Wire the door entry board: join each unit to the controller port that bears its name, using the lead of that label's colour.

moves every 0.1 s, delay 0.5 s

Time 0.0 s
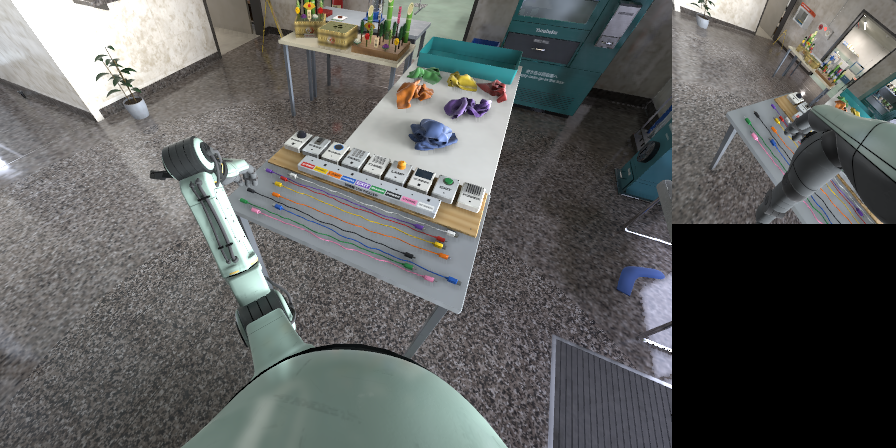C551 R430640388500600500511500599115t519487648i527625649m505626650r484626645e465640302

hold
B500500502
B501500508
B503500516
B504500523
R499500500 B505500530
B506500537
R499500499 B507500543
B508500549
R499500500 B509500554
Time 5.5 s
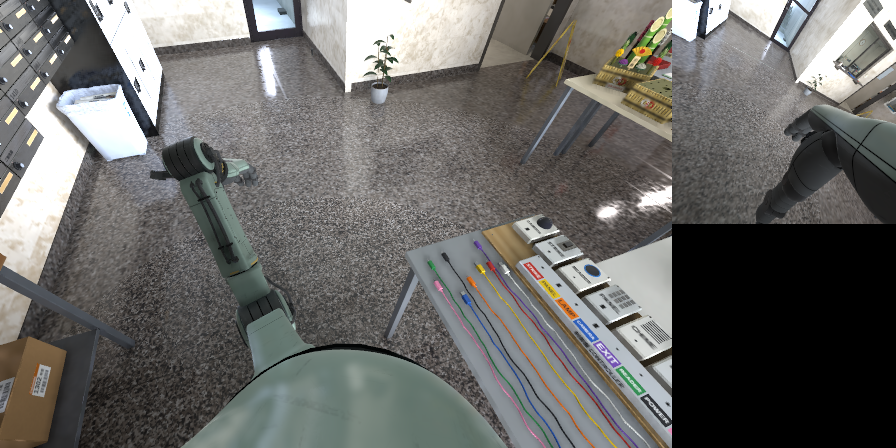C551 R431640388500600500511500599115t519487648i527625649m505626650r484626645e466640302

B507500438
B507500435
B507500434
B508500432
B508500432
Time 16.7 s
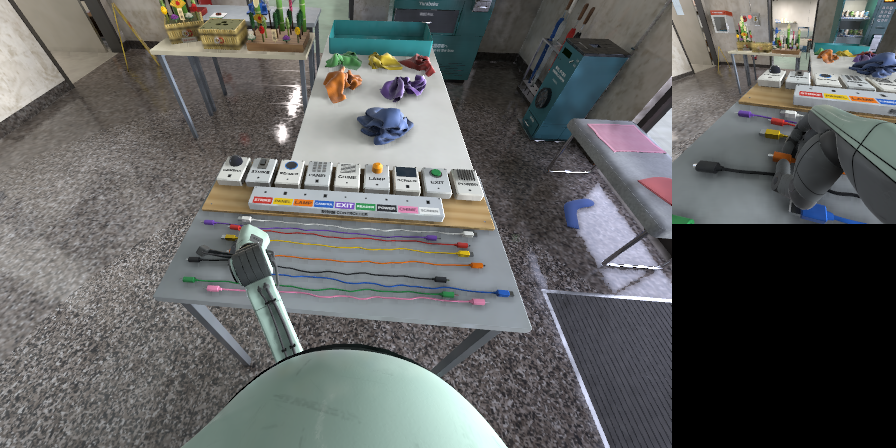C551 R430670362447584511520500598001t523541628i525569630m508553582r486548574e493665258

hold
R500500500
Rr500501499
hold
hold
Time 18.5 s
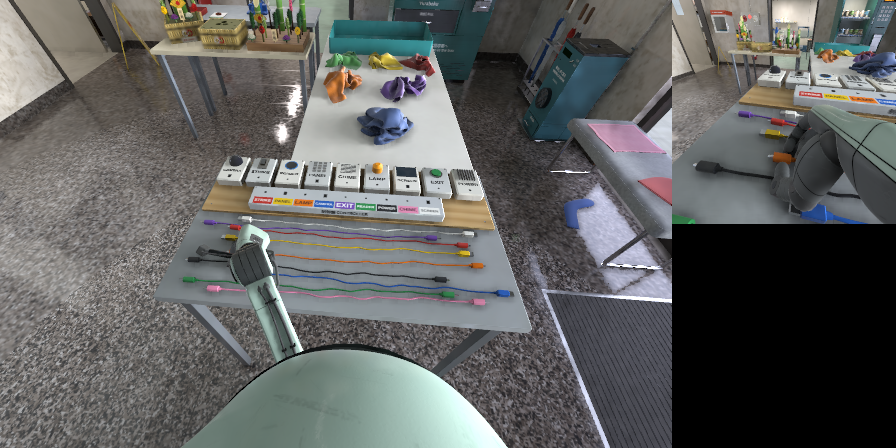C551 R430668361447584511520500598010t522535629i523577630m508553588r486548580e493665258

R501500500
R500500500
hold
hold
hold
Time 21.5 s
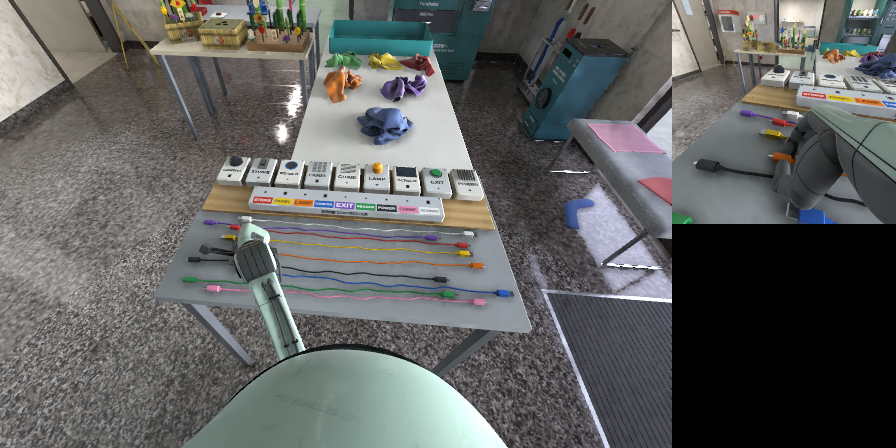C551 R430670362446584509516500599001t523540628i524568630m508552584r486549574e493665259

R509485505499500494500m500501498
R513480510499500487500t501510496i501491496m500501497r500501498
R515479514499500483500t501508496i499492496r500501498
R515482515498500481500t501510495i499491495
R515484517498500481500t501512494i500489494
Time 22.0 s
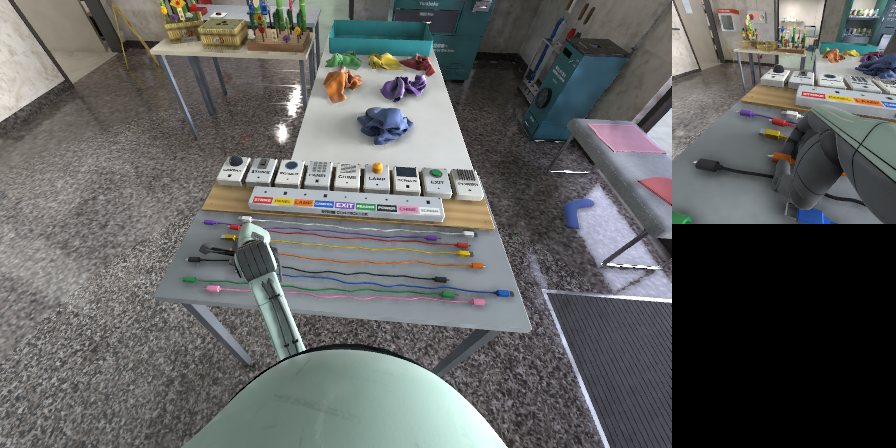C551 R431668362448585508516500599000t523541628i526568630m508553578r486550570e493665260

R516485518499501481500t501513493i501488493
R516487518499500481500t501512494i502489494
R516489519498500481500t501510496i502491495r500501500
R516490520498500481500t501511495i502489494
R516490520499500481500t501513494i502488493
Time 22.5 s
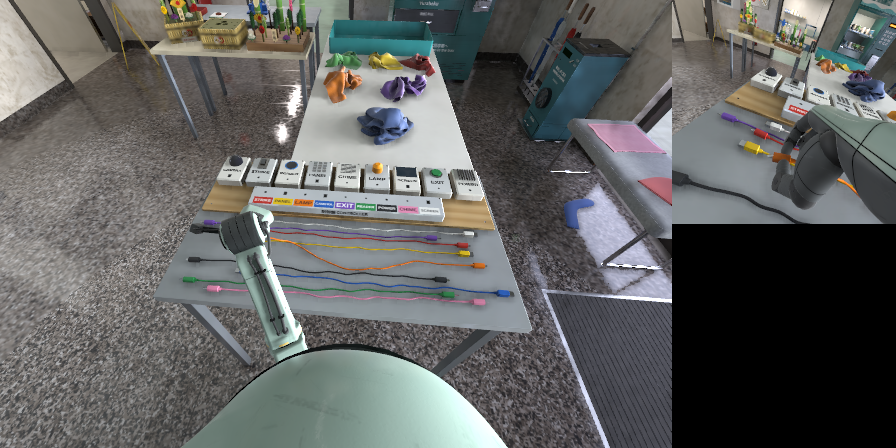C551 R440659370475597506516498599001t522541629i525568631m508554576r486551567e484660276

R516491520499500481500t502515493i503486492
R516492520499501482500t502516492i503485491
R516492520499500482500
R516493520499500481500
R516494521499500481500
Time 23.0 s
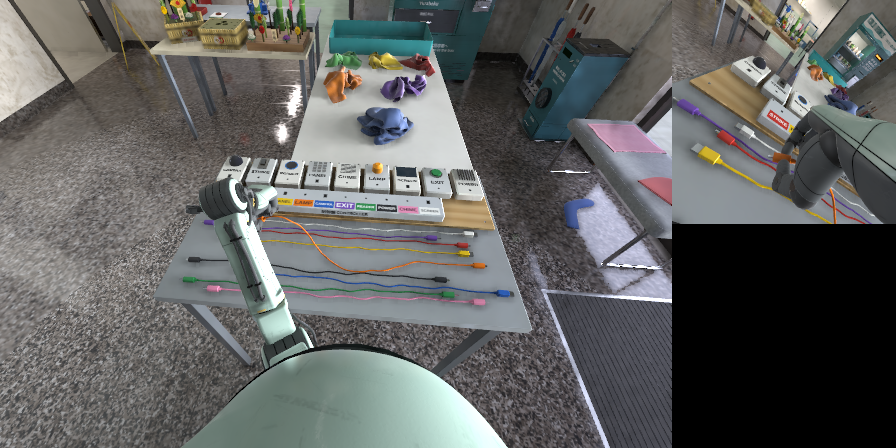C551 R451653380511599503515495599001t522541629i524568631m508554576r486552567e476652290

R515495521499500482500
R516496521500500482500
R517497521500500481500
R517498521499500481500
R517500521499499482500
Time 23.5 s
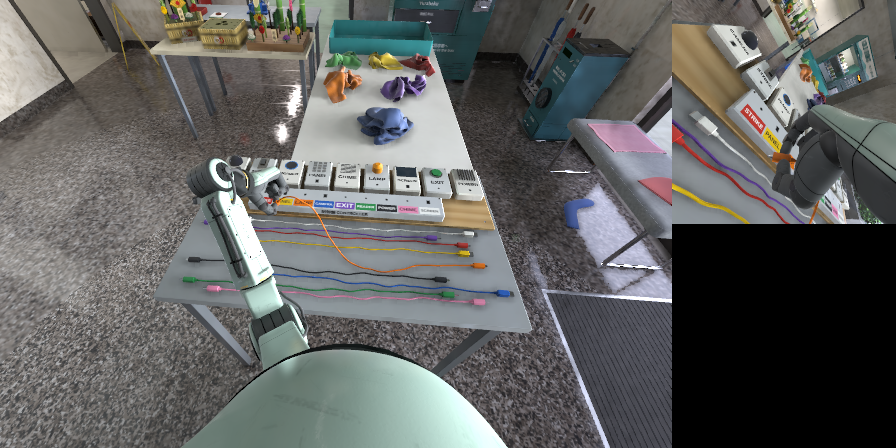C551 R462648392545589500513494599000t522541629i527568631m508554576r486552567e470644298

R517502520499499483500
R515506518499499484500
R512509514500499488500
R507512508501500493500
R504510504501500497500t501514493i500487492
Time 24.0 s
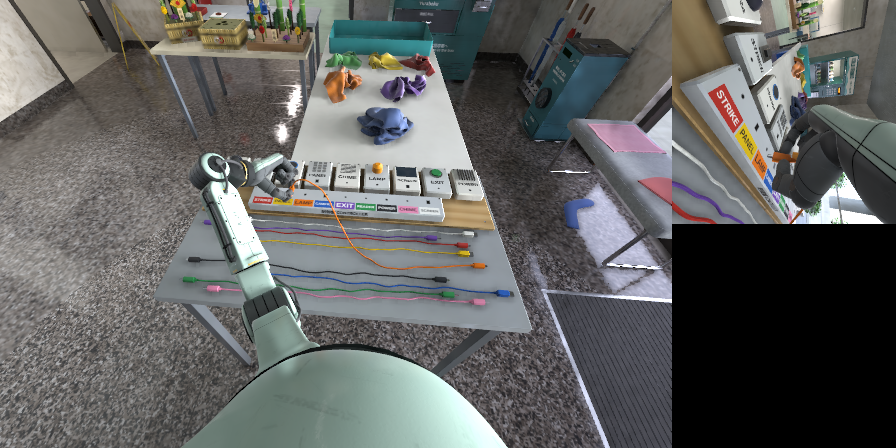C551 R472646403574568497511492599000t522541629i527568631m508554576r486552567e468639304

R502506502t500510495i499490495
Rt500507497i500493496
hold
hold
hold
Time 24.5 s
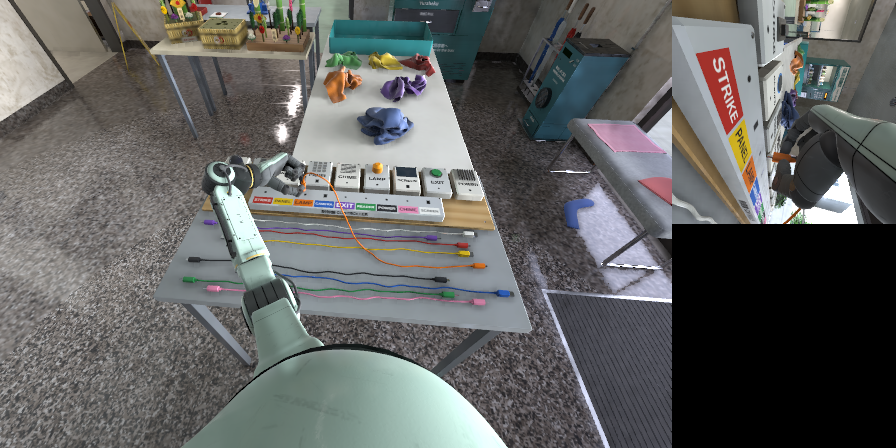C551 R478649410585552496510491599000t522541629i526568631m508554576r486552567e468637307

hold
hold
R499503499503500497500
R499505499506500495500
R500506499t501508496i502491495
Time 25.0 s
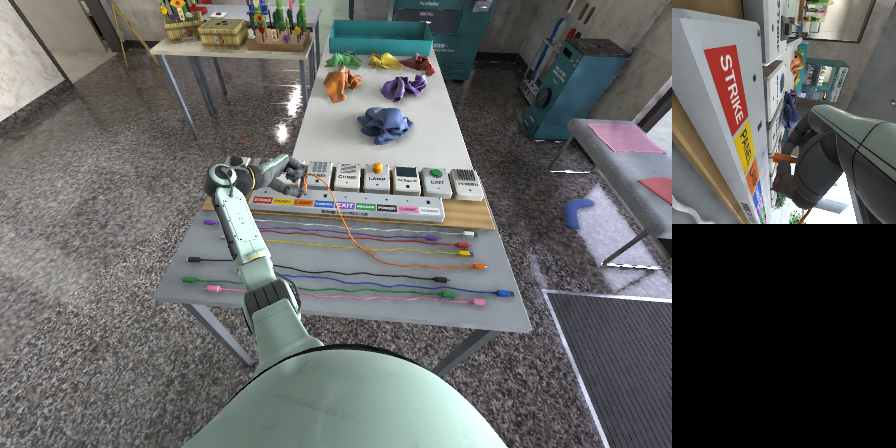C551 R478650410585552497509491599001t521541629i524568631m508554576r486552567e468637306

R501505500t501510495i502490494
R501505500t501507497i502492496
R500504500
Rt500507497
R500502500500500500500t500509496i501491495
Rt501510495i501489494
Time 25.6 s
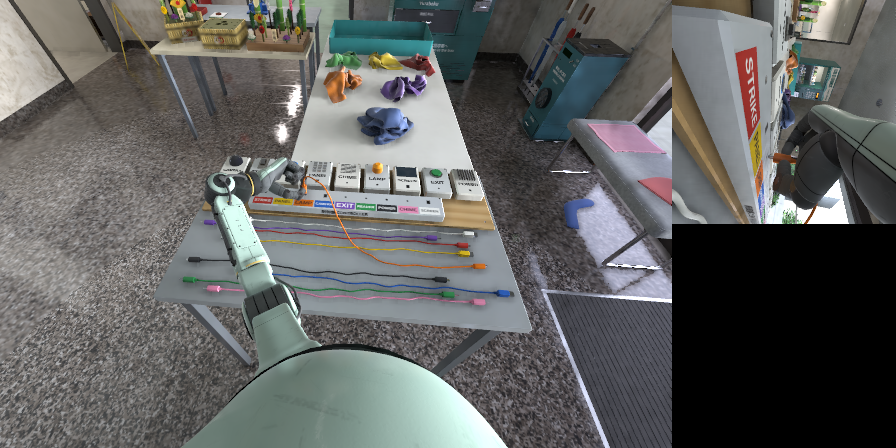C551 R478652410587549500509485599001t521541629i525568631m508554576r486552567e468639304

R501502499t502512494i502488493
Rt502513494i503486492
Rt502515493i503485491
Rt502515492
hold
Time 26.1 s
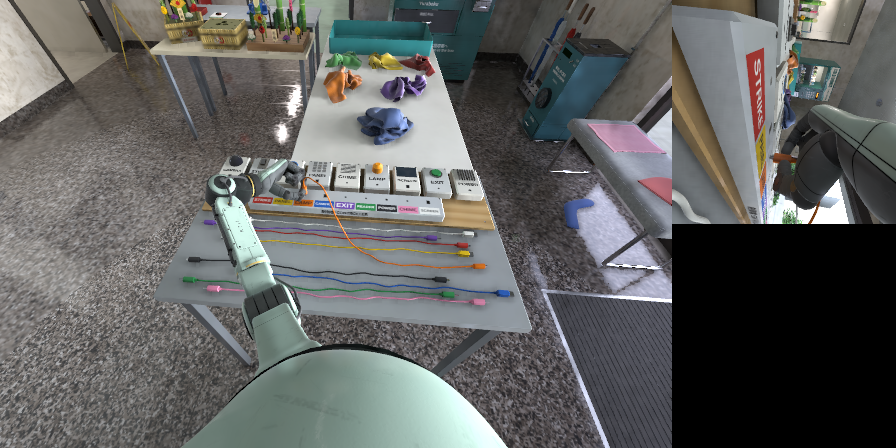C551 R478653410587549500509485598001t520541628i524568631m508554576r486552567e468639305

hold
hold
hold
hold
hold
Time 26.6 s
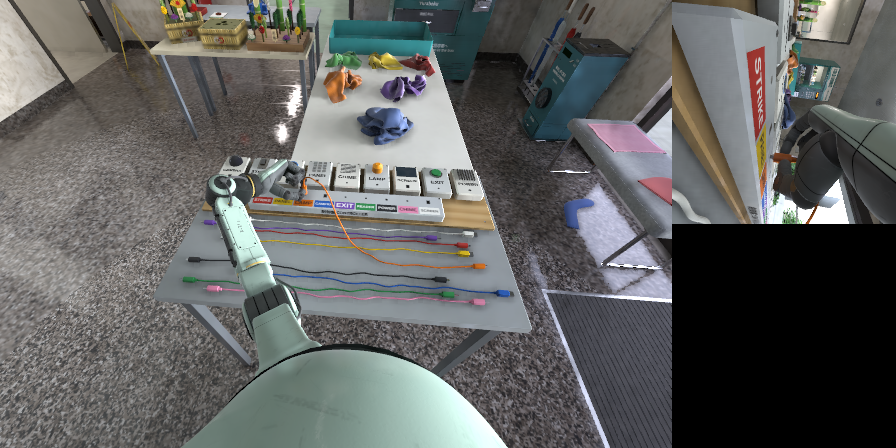C551 R478653410587549500509485598000t521542628i527568631m508554576r486552567e468639304

hold
R500503500
R500504499500500500500t503521488i502478485
R500505499t504524487i503477484
R500505500t504524486i503476483
R501508500501500499500t505524486i505475482
R502511499502500499500
R502514499502500500500
R502514500
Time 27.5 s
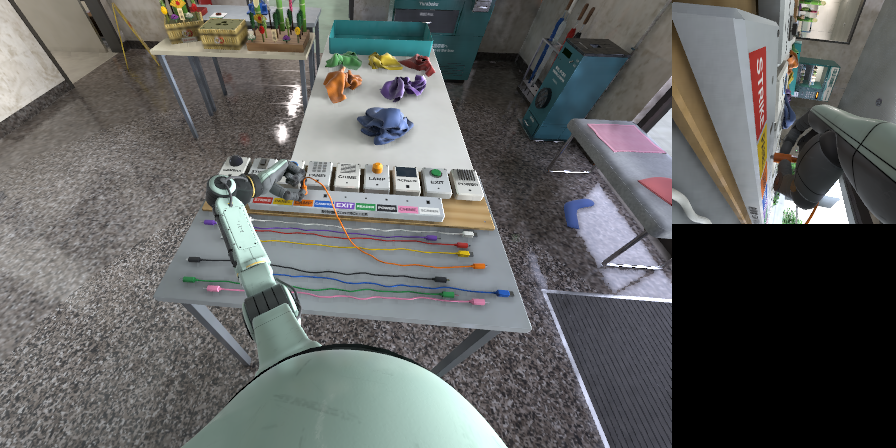C551 R478653410587549500509484598000t520542628i526568631m508554576r486552567e468639304

R501513499500500500500t507525486i506476483
R502513500
R502513500
hold
hold
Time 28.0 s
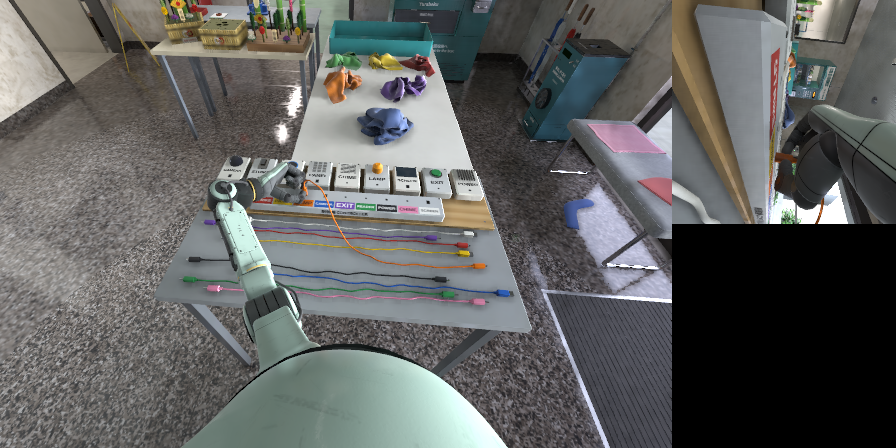C551 R478655410588548502509481598000t518542628i524568631m508554576r486552567e469640304

R501506500499500499500
R500501500500500499500t506519491i504480488
R500500500t502507497i501493496
Rt500500499i500501500
R500500500500500500500t500499499
Rt500499500i500501500
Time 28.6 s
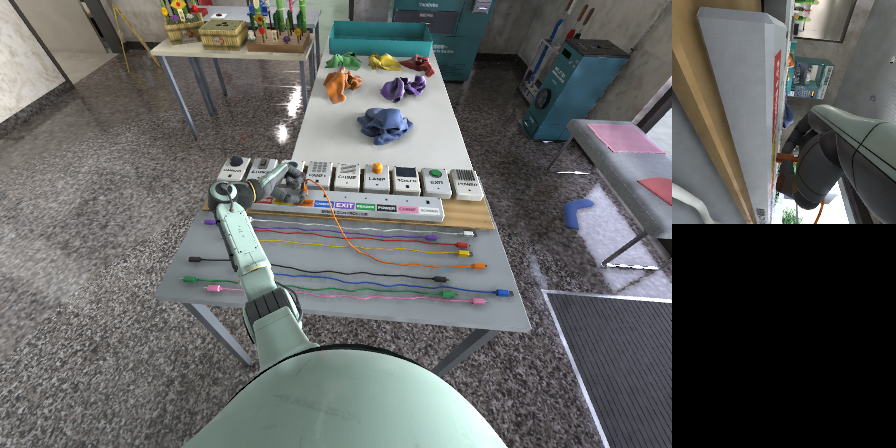C551 R478656410587549502509480598000t517543627i524569631m508554576r486552567e468640304

R501500500t500499500
Rt500497500i500503500
Rt501493500i499508499m500499504r500498503
Rt503494501m500499507r500499506
Rt503498501i499503499m500500507r500499506
Rt503501501m500500507r500499507
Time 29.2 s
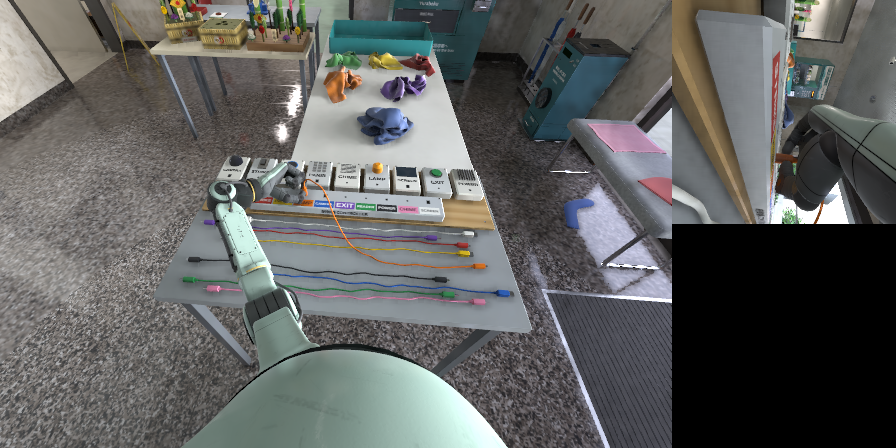C551 R478655410587549502509480598002t518541628i524570631m508554576r486552567e469640303

Rm500500506r500499505
Ri500499500m500499505r501498505
hold
Rm500500502r500499502
hold
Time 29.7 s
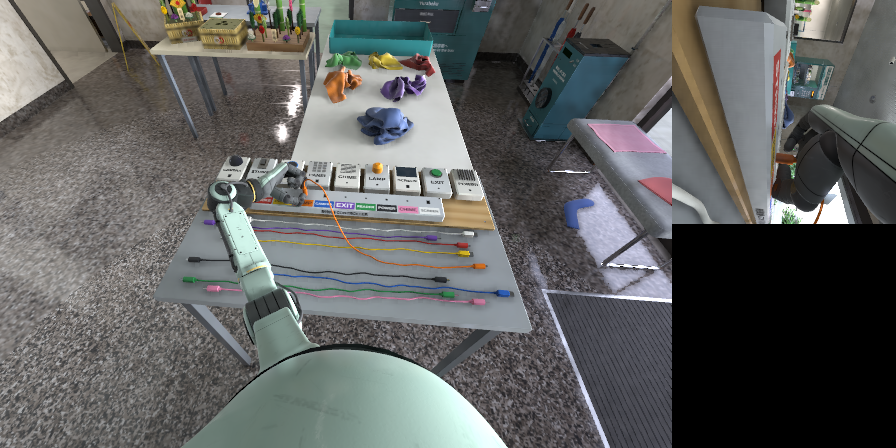C551 R478655410587548502509480598011t520535628i523578630m508553583r486551573e469640303

R498499500500500503500
R496498500500500507500
R494496499500500512500
R492493499499500516500
R489487500499500516500
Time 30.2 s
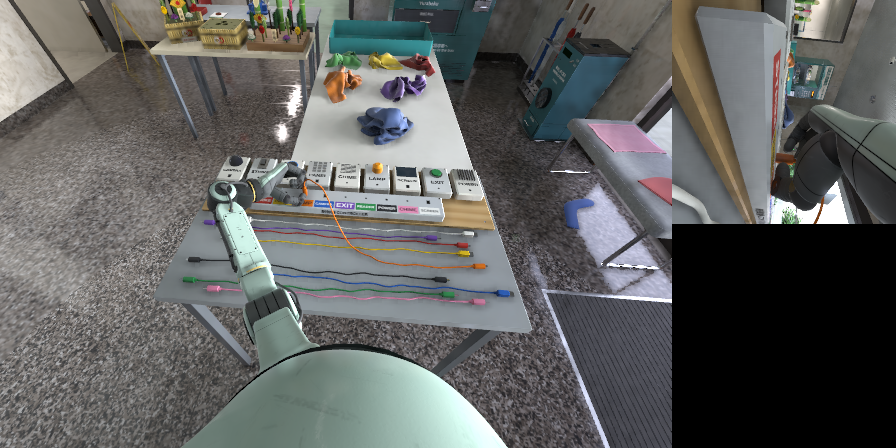C551 R478655410587548502509480598009t522536629i523577630m508552589r486548580e469640303

R486480500500500513500
R485467499500500508500
R488457498500499504500
R505461492501499502500
R524473484
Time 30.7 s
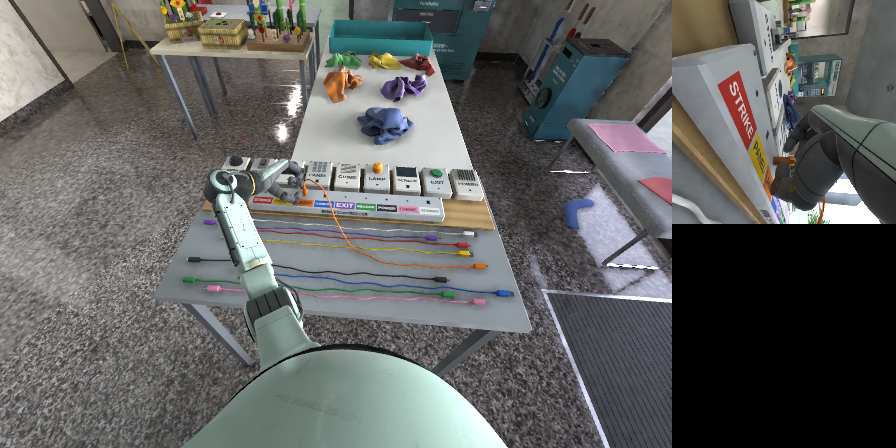C551 R474653409574567502513483598009t522536629i523577630m508553589r486548580e469639304

R539486479500500501500
R546496477500500502500
R549501476500500501500
R549502477500500501500
R548503477500500501500
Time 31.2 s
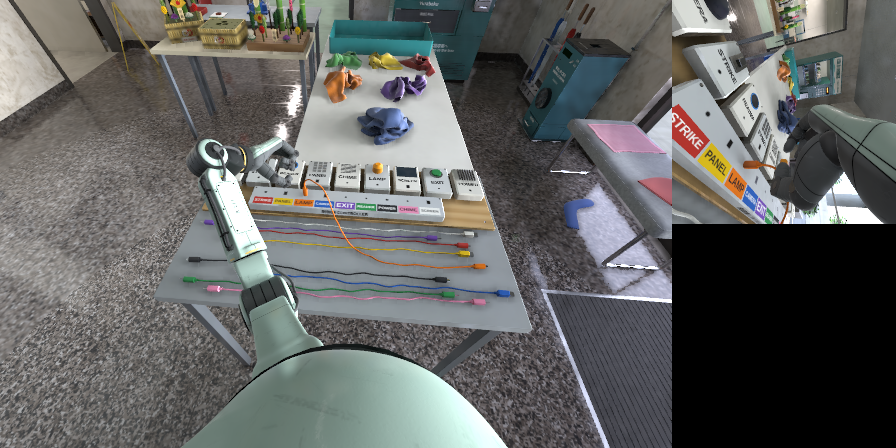C551 R474634406568573504513483598009t522536629i523577630m508553589r486548580e469637307

R548504477500500501500
R548504478500500501500
R548504478500500501500
R547504477501499501500
R547504477
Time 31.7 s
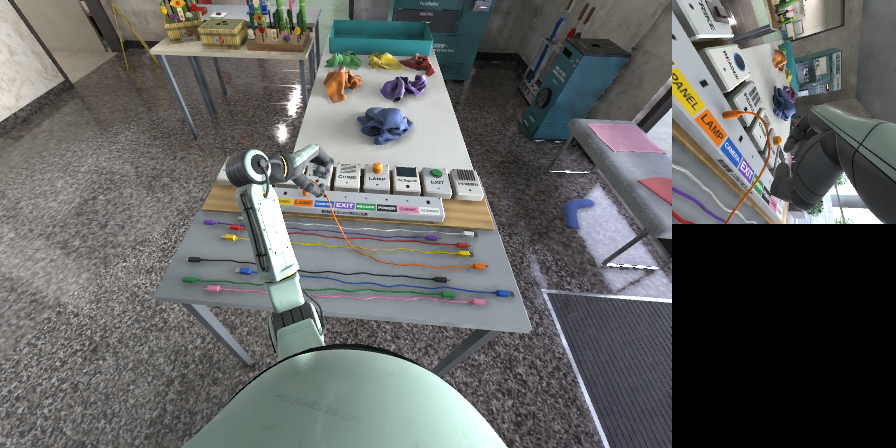C551 R500634393565576506512483598009t522536629i523577630m508553589r486548580e483649297

R548504477500500501500
R548504477500500501500
R547504478500499501500
R547504478500499501500
R547503477501500501500
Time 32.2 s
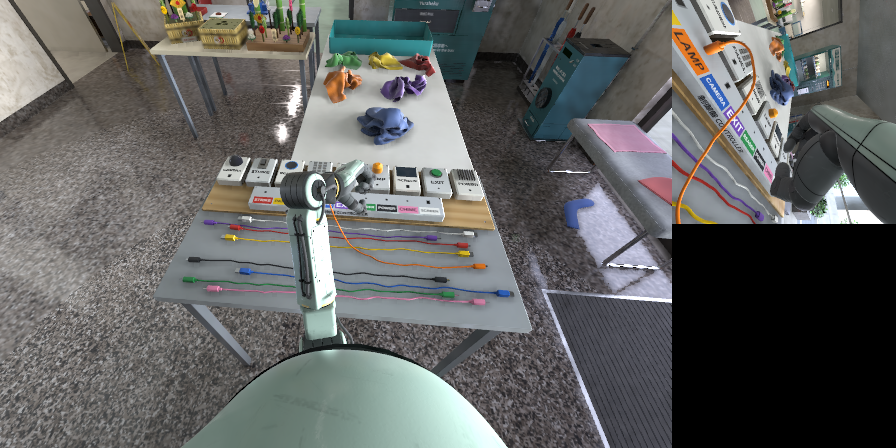C551 R526636380563577508510481598009t522536629i523577630m508553589r486548580e497657286

R547503477501500501500
R547505478500499502500
R548506478
R548508478501500501500
R546511478501500501500
